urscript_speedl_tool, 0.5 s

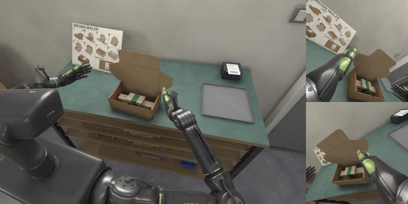R -10 583 538, -83 40 38, 48 17 86, 29, tips 55 104 74, 27 143 97, 4 153 102, -17 144 97, -39 121 88. L -353 554 687, 97 24 -7, -7 -2 -100, 29, tips 56 -104 74, 27 -143 97, 4 -153 102, -18 -145 97, -40 -122 85. Base. Camera 1564, -1 73 68, 100 2 0

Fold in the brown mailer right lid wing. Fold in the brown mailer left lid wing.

speedl(in_tool([-0.008, 0.038, -0.100, -0.25, 0.26, -0.08]), a=5) # right
rq_move(177) # right
set_thumb([0.000, 0.000, 0.000]) # right
set_index([0.000, 0.000, 0.000]) # right
set_middle([0.000, 0.000, 0.000]) # right
set_ring([0.000, 0.000, 0.000]) # right
set_little([-0.001, 0.000, -0.001]) # right
speedl(in_tool([0.000, 0.001, 0.000, 0.00, 0.00, 0.00]), a=5) # left
rq_move(176) # left
set_thumb([0.000, 0.000, 0.000]) # left
set_index([0.000, 0.000, 0.000]) # left
set_middle([0.000, 0.000, 0.000]) # left
set_ring([0.000, 0.000, 0.000]) # left
set_little([0.000, 0.000, 0.000]) # left
set_base([0.000, 0.000, 0.000])
